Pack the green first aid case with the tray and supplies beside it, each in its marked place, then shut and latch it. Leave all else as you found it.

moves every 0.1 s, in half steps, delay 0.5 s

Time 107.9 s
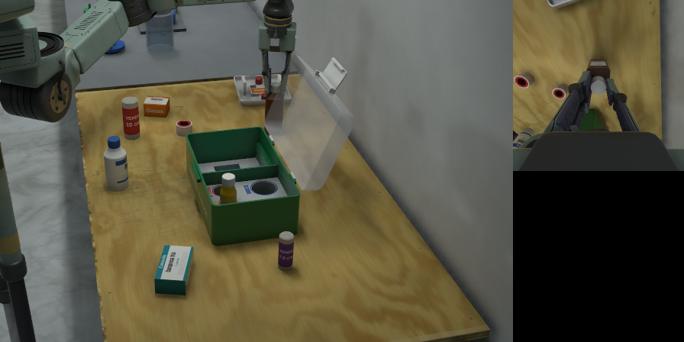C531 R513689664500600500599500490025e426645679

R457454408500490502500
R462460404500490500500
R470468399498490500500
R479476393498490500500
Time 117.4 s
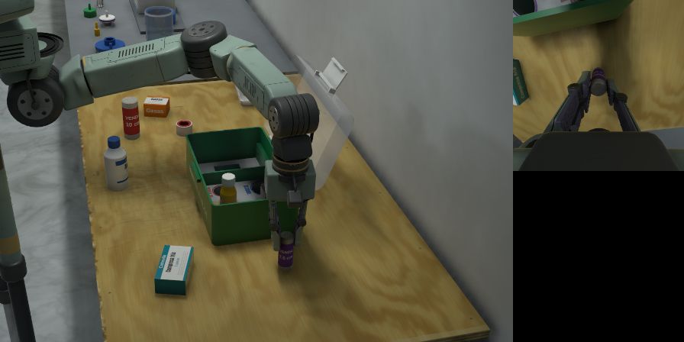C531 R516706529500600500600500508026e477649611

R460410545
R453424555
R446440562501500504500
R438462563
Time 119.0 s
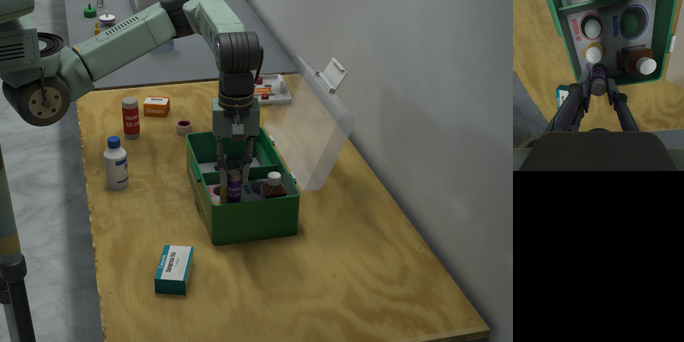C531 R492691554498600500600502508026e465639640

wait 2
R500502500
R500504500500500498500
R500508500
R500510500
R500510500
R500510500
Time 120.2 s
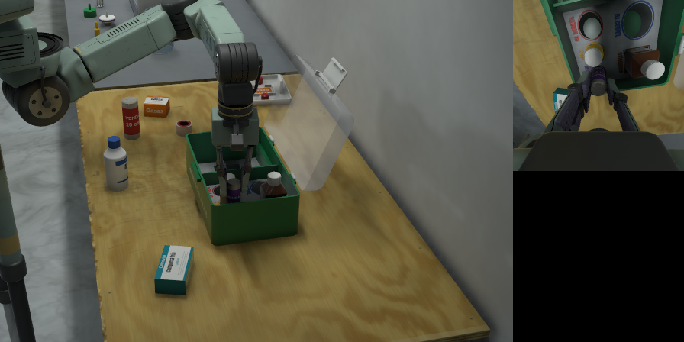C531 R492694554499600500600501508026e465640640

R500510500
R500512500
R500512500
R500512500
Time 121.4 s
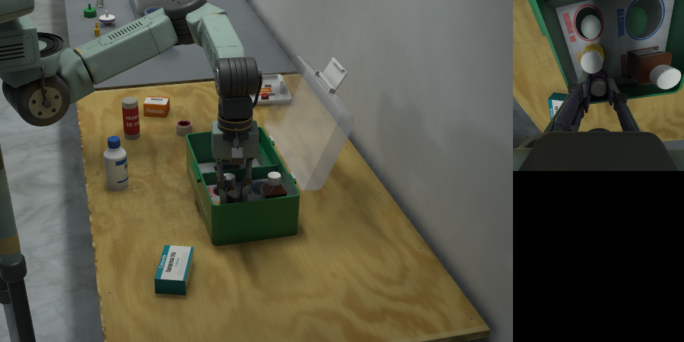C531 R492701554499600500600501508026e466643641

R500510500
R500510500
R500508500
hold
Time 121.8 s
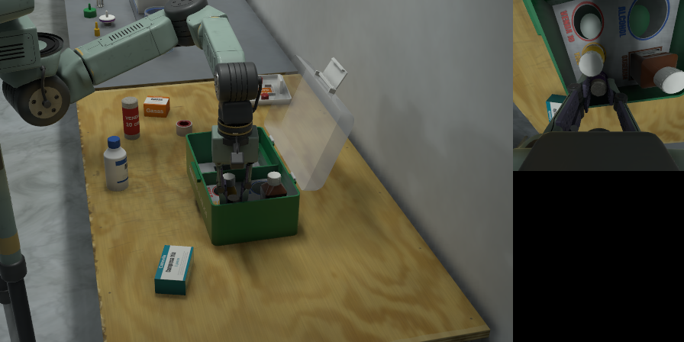C531 R492703554499600500600501508026e466644641

hold
hold
R500500500500500500509
hold
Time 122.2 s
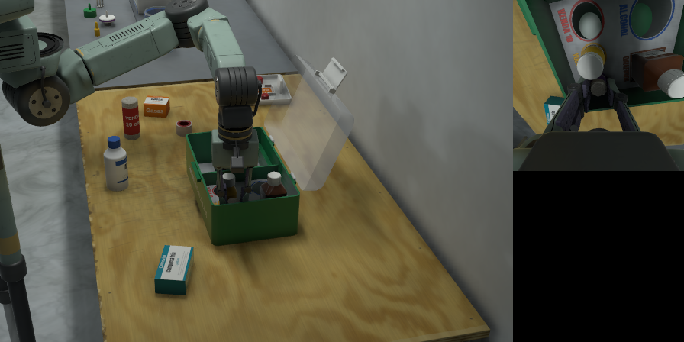C531 R492705554499600500600501508026e466645641

hold
hold
hold
hold
hold
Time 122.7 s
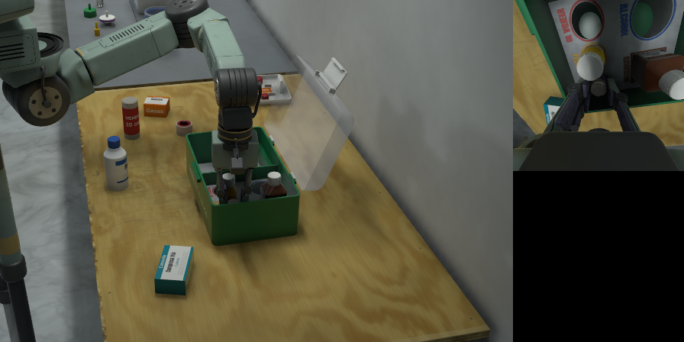C531 R492705554499600500600501508030e466645641

hold
R498478500
R498454498
R498432498
R497428494500502500540
R483436478500504500540
R467454458500506500540
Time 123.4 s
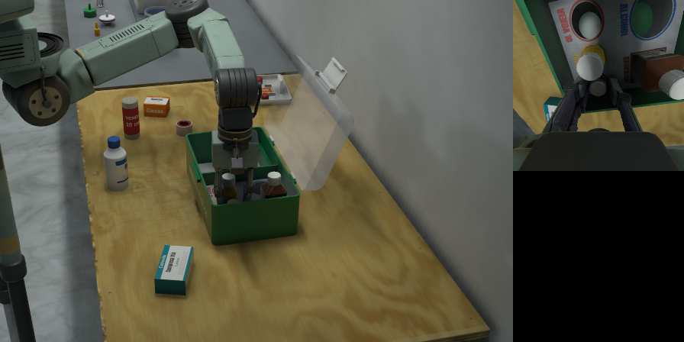C531 R492705554499600500600501508035e466644641

R451476439500508500536
R443492426500508498500
R438512420500510498500e526502435
R439526422500510500500e537534430
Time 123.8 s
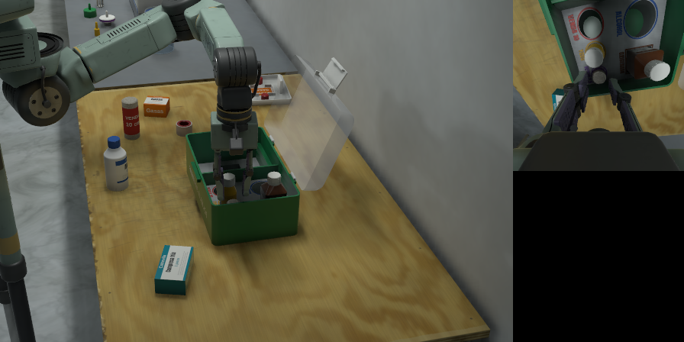C531 R491692553499600500600501507038e465638639

R441538426500510502500e537542430
R446544431500510500500
R455550442500508500500
R467554460498506500500
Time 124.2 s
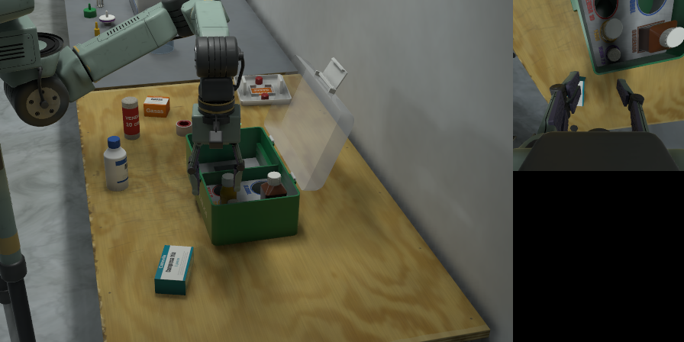C531 R480687540500600500600500502071e468635627

R483544478498504500500
R493530491
R500516498
hold
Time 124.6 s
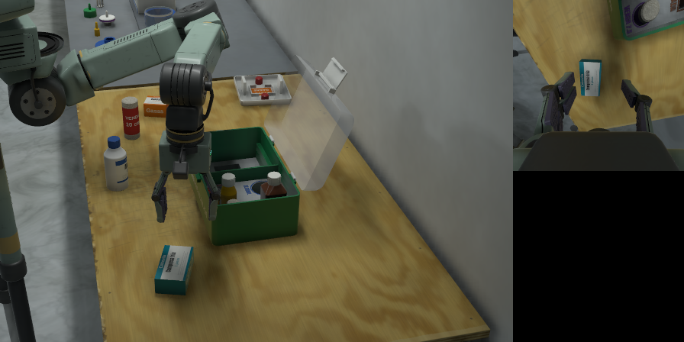C531 R469695525500600501600500494077e474641613

hold
hold
hold
R500516500
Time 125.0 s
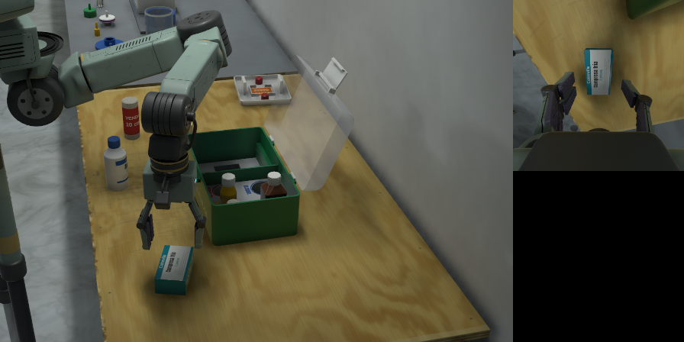C531 R465703521500600500600500492077e475644611

R500534500
R500548500
R500546500500500500486
R500538502
R500526500
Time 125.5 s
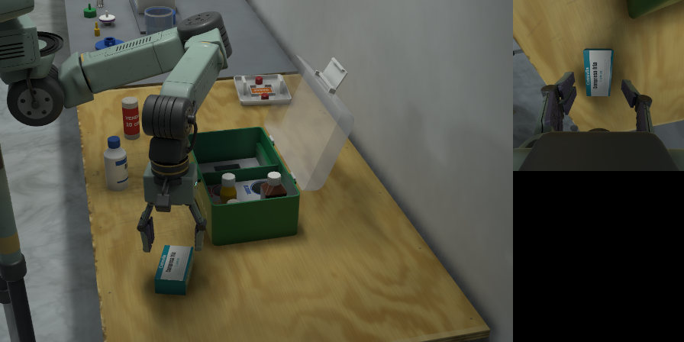C531 R466704521500600500600500492077e475644611

R500512500
hold
hold
R500500500500500500490
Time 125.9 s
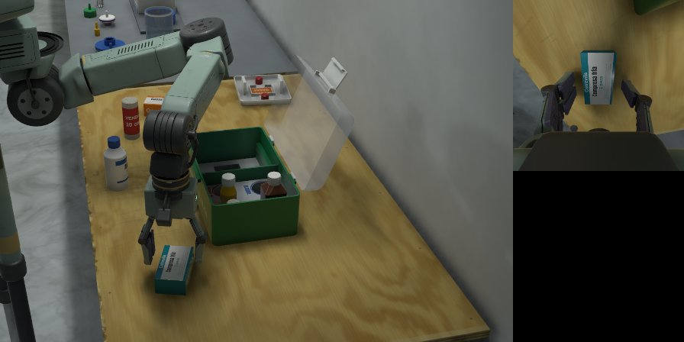C531 R466713521500600500600500492075e477649611

hold
hold
hold
hold
hold
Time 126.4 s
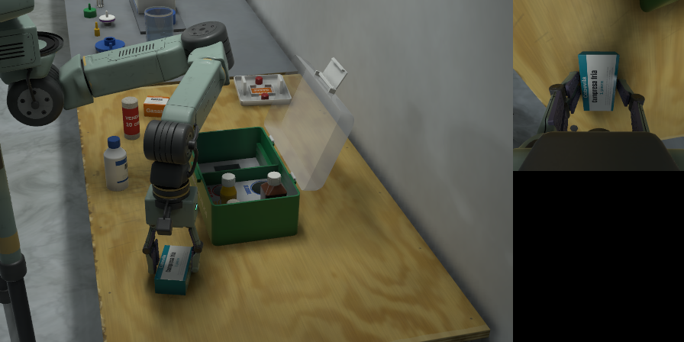C531 R466715521500600500600500492063e477649611

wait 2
R499476504
R500448514
R499426536500496500500
R498418560500494500500
R498422580500492500500
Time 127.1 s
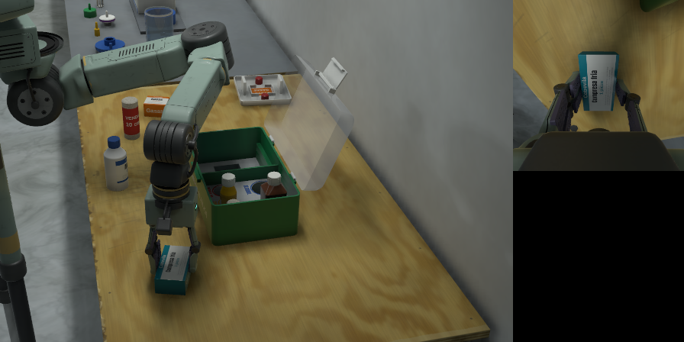C531 R466715521500600500600500492055e477649611

R501430591500490500500
R504440597500488500500e462488594
R505448601502488502500
R509454604502488502500
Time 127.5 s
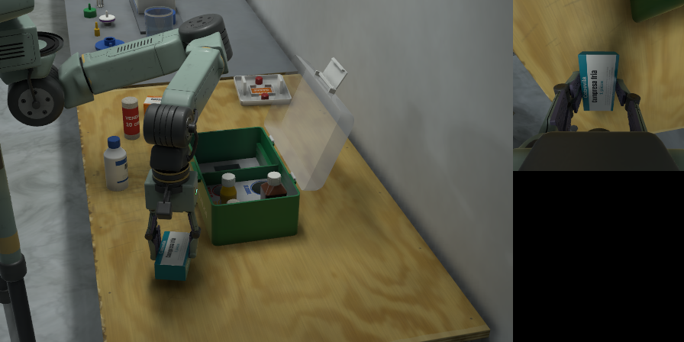C531 R465705526500600500600500494055e474643618

R515460605502488500500
R521466607500488500500
R526472610500488500500
R535480609502490502500
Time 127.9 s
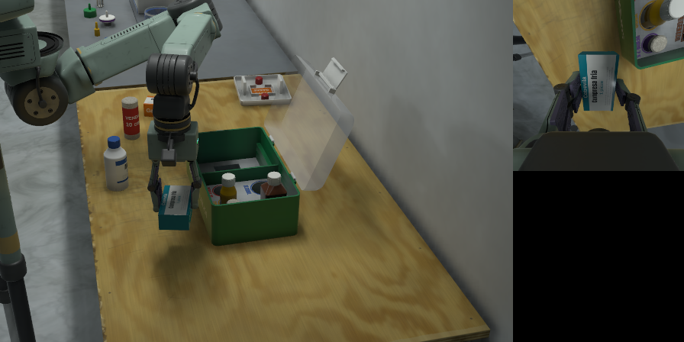C531 R466691545501600499600499501055e466640637

R543486606502490502500e429496570
R550496601502488500500e432492558
R556504600502488498500e443506549
R558524586500490500500e455508537
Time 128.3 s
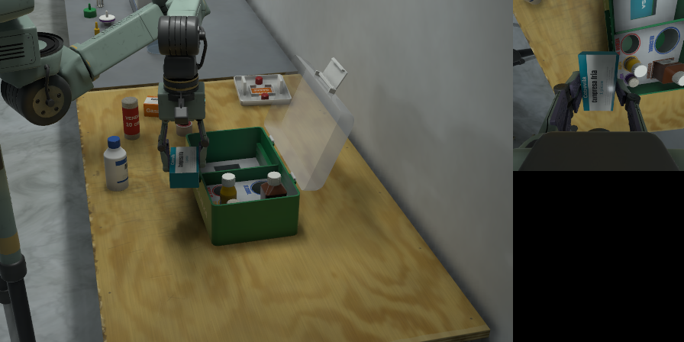C531 R469683566501600499600499509055e454641656

R559546576500488500500e460502529
R547572556502490500500e475514523
R530590534502494498500
R516598516
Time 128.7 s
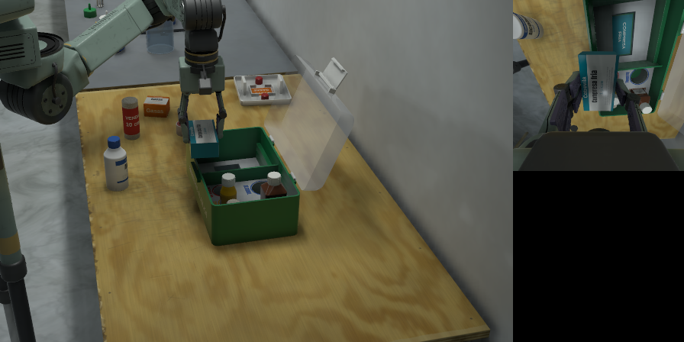C531 R478681588500600500599500517055e441642669

R505586505
R500564500500500500500
R500540500
R500520500
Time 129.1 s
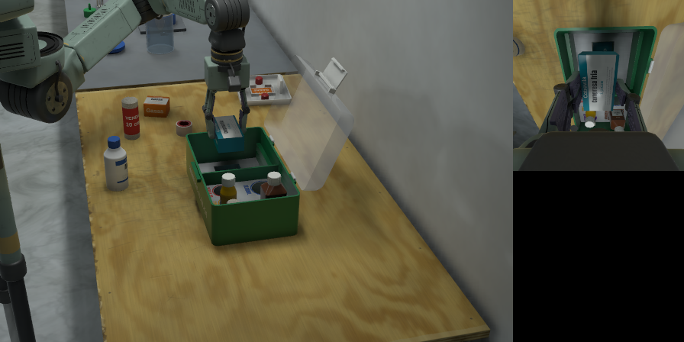C531 R488692602499600500597501524055e436646674

hold
hold
hold
hold
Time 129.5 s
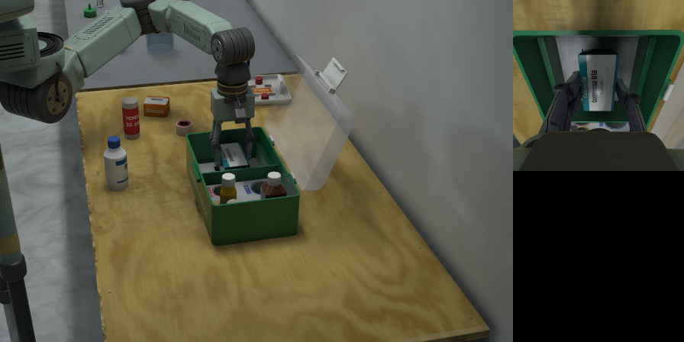C531 R490708603500600500597500524055e436652676

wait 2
R498500500500498500500
R498504498
R498506498500498500500
R498510500
R498510500
R500510500
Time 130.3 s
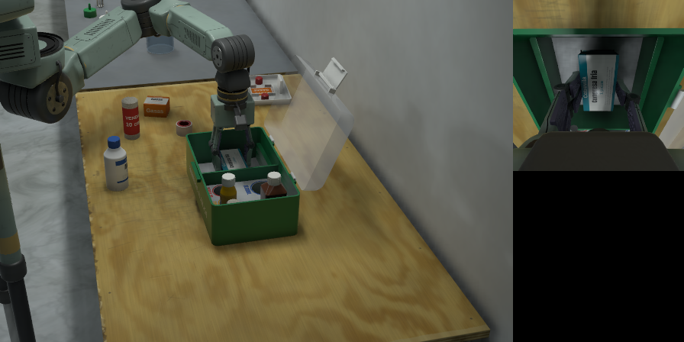C531 R490709603500600500597500524055e436653676

R500510500
R500510500
R500510500
R500510500
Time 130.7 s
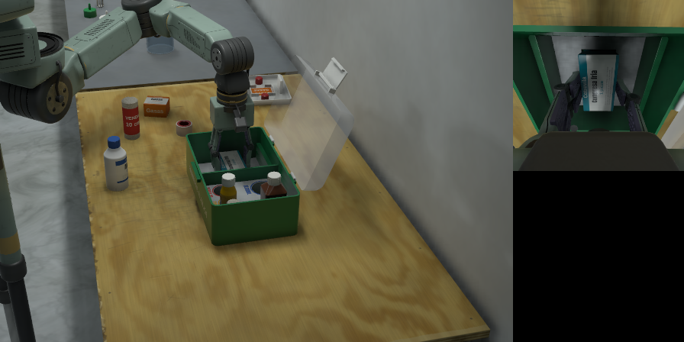C531 R489711603500600500597500526055e436654676

R500508500
hold
hold
R500502500500500500508
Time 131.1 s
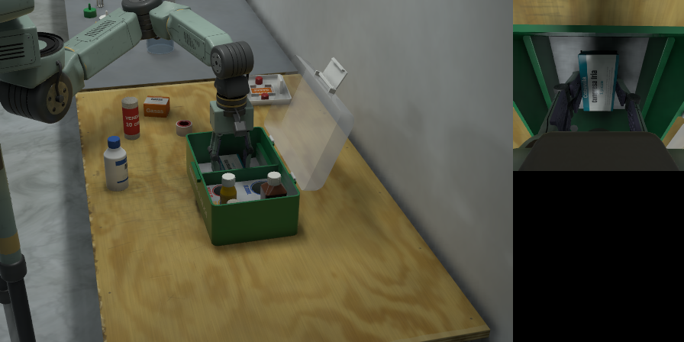C531 R489713603500600500597500526055e437655676

hold
hold
hold
hold
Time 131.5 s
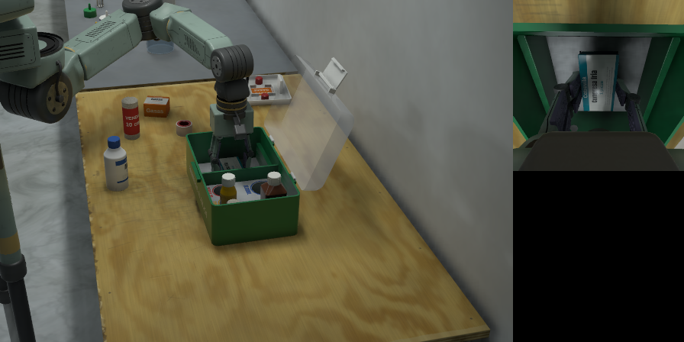C531 R489714603500600500597500526055e437655676

hold
R500472500
R500442500
R500412500
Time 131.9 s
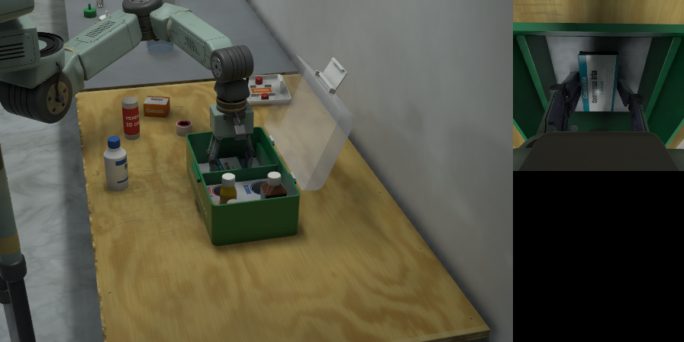C531 R489715603500600500597500526063e437655676

R499400504500500500540
R499402520500500500540
R497420540500500500540
R497444572500502500540
R498464598500502500540
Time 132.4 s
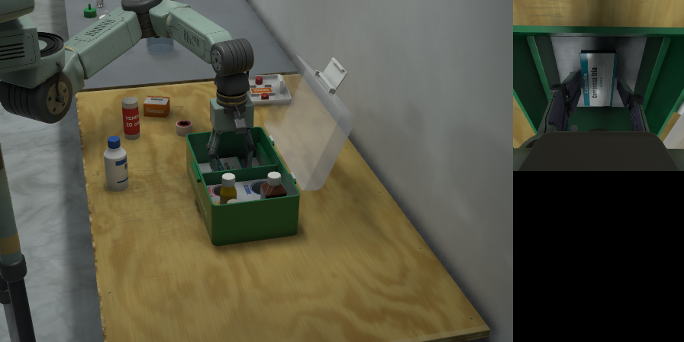C531 R489707603500600500597500526063e436650676

R497482617500502500534e421492532
R499492619500502500500e422492528
R501502617502504500500e436506524
R506508616e447516521
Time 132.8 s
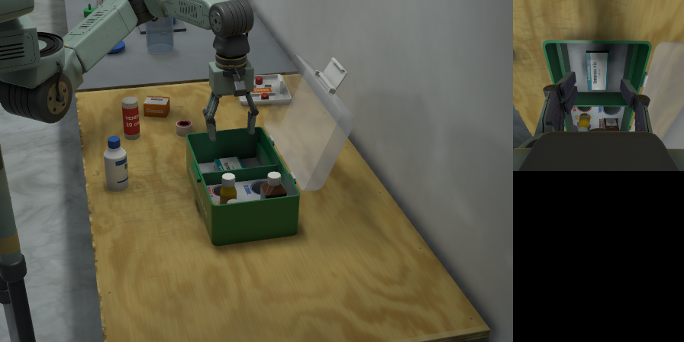C531 R489689608501600500597500525082e430644677

R511512616502504500500e452492510
R515514617e459490507
R522514616502504500500
R528516614
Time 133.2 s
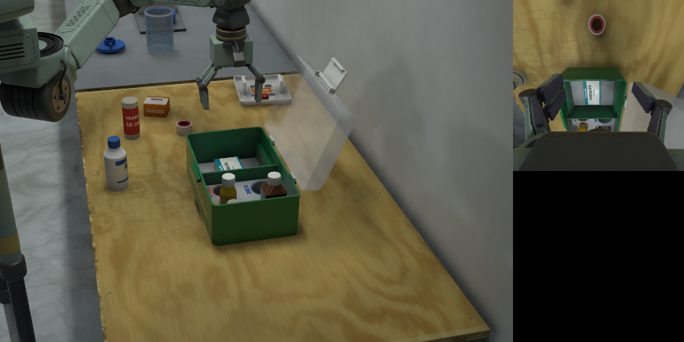C531 R488685632501600499597499524116e415644683

R532516613500502500500
R532516611500502500500
R532516611502504498500
R532514611502504498500
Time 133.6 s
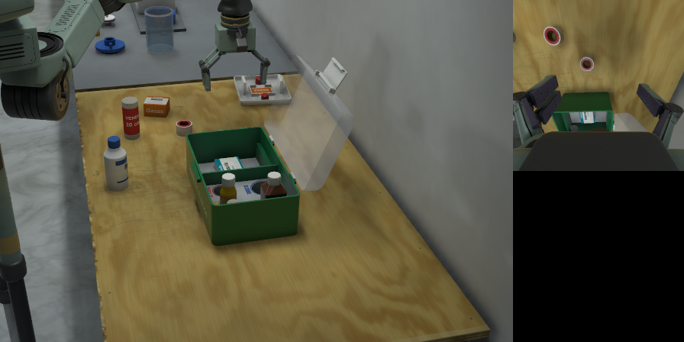C531 R491687655500600500598500521120e407645686

R532512613502504498500
R532514613
R530520615502502500500
R527528606502502500500
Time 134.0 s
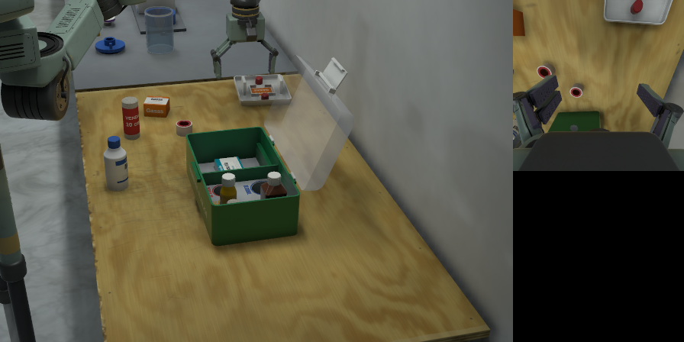C531 R497690679500600498598501519120e409648686

R523538592504502499500
R519546575504502499500
R512544546
R510536519
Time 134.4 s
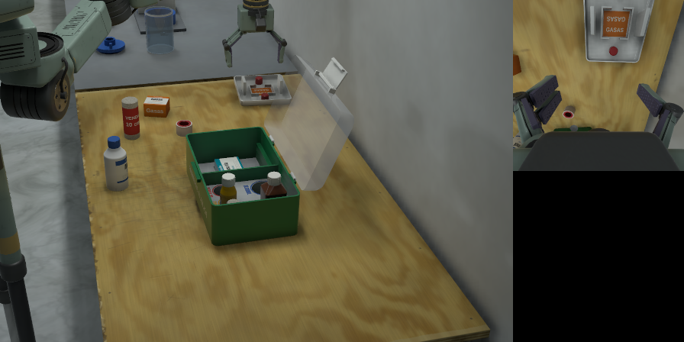C531 R503693702500600498599500516120e418651684

R506522503
hold
hold
hold
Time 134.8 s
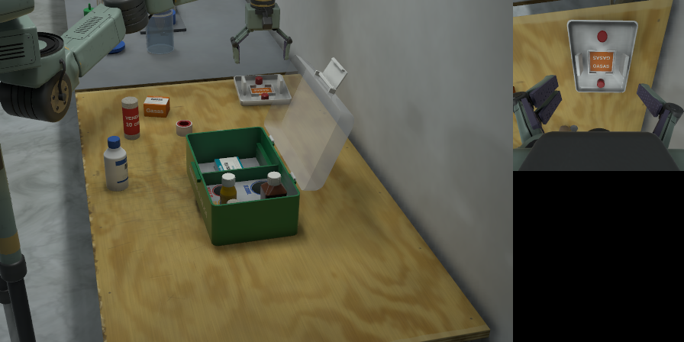C531 R506701720500600499599500515120e427655681

R502500500
hold
hold
hold
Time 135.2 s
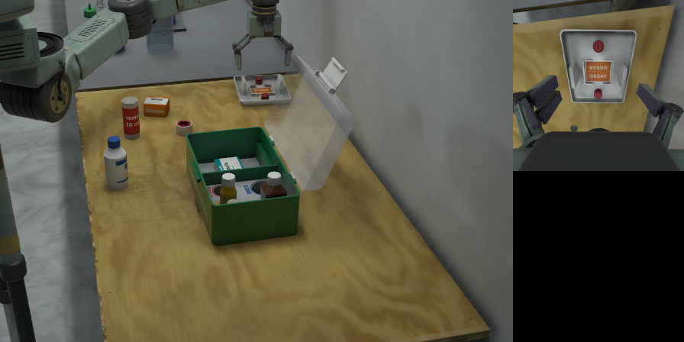C531 R507705721500600500599500515120e427656682

R500516500
R498532500
R498546500
R498544500500502500496
R500536500
R500524500
R500512500
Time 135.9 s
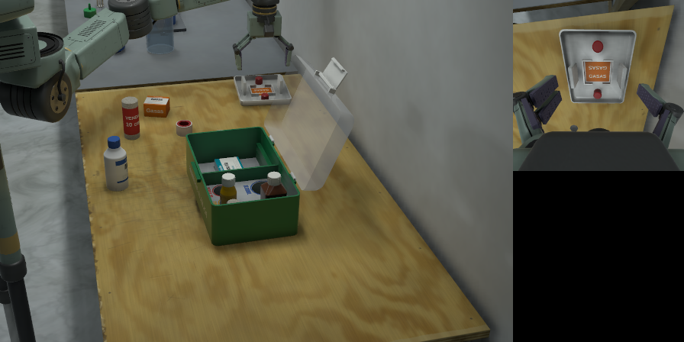C531 R507707721500600500599500515120e426658682

hold
hold
R500500500500500500488
hold
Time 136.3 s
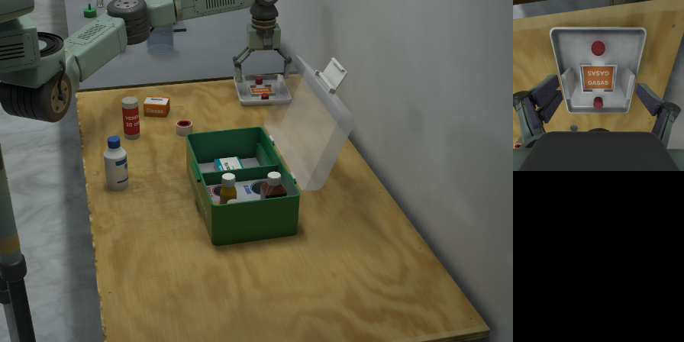C531 R507715721500600500599500514116e425662683

hold
hold
hold
hold
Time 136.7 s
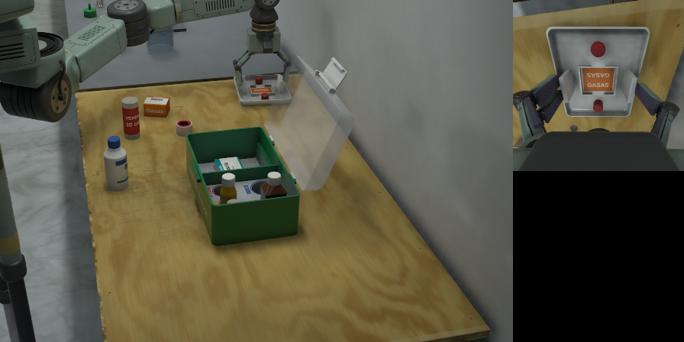C531 R507716721500600500599500514116e425662683

R501474496500498500500
R499448490500496500500
R494426467500488500500
R489422442500478500500
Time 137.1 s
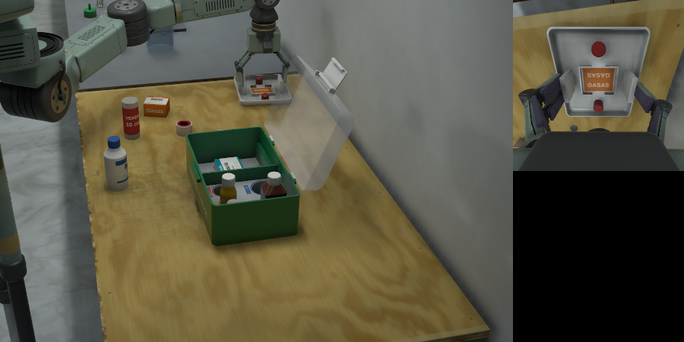C531 R507716721500600500599500514108e425662683

R485434424498470500500
R485446415498464500500
R481458411498462502500
R479464409498462502500
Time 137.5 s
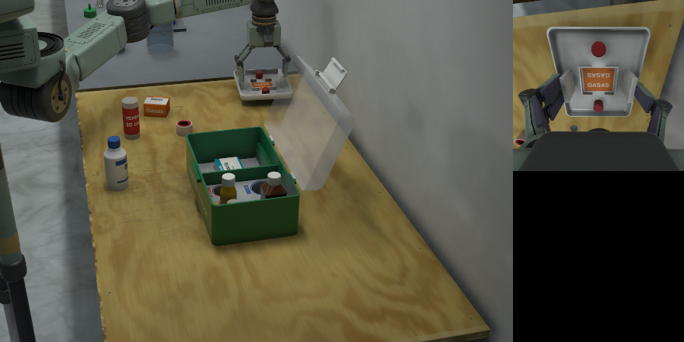C531 R507707718500600500598500518108e424657683

R477466408498460500500
R476470406498460500500
R475472408498462502500
R472472406498460502500
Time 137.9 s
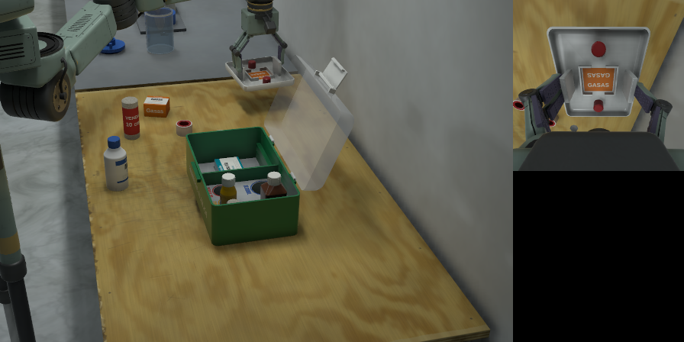C531 R503695702501600500591499541108e416651685

R470472405498460500500
R465472407498460500500
R467472409498460502500
R465474409498460502500
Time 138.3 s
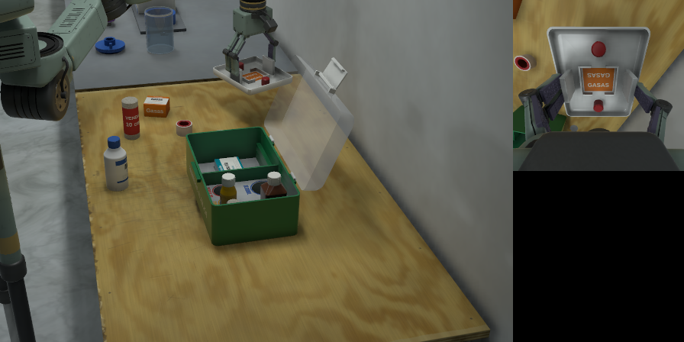C531 R499689683501600501577499564108e410646685

R467474407498460500500
R469476407498462500500
R474478406498462502500e509482491
R480482405498462502500e523494493
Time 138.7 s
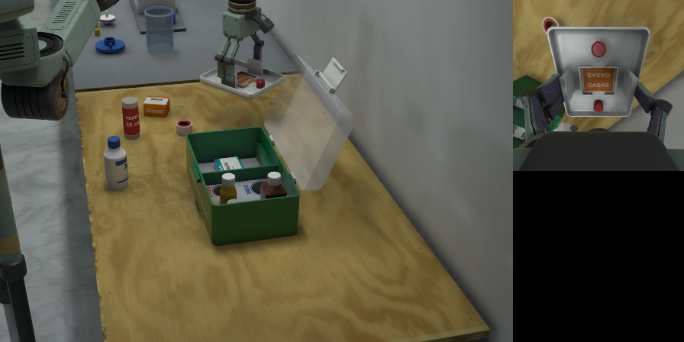C531 R492683665501600501556499583108e405639684

R488488404498460500500e532490488
R494490401498460500500e546496486
R505496400498462500500e559498483
R511502399498462500500e573506481
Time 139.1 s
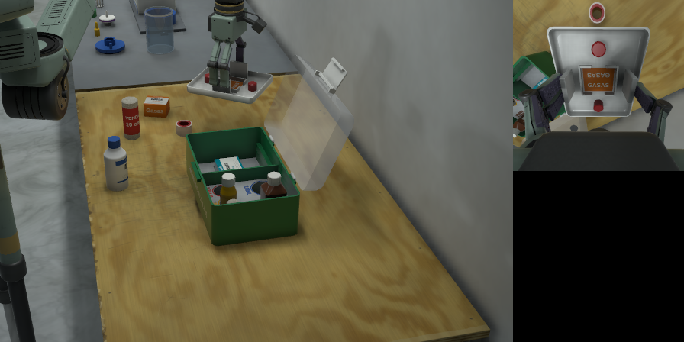C531 R486678645500600501531499595108e404632681

R519514402498462500500e578504474
R520528406498464500500e582520474
R520546422498472500500e571524477
R515556445500482500500e550522484
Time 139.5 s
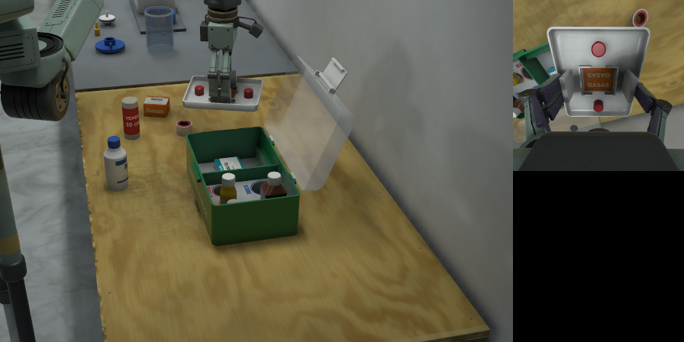C531 R484676626501600500503500600108e413631679

R510550471500490500500e525516495
R503536490e510512499
R500518498
R500506502
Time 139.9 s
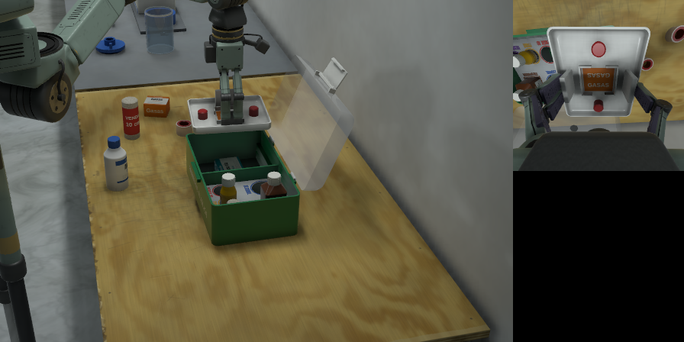C531 R488682607500600500479500598108e429634674

hold
hold
hold
hold
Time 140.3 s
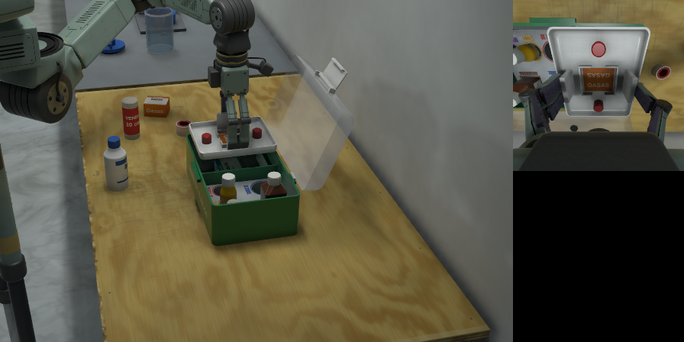C531 R489690603500600500475500597108e432637673

hold
R500502498
R498504498498500500500
R498506498
R498508500
R500510498
R500512498
R500512500
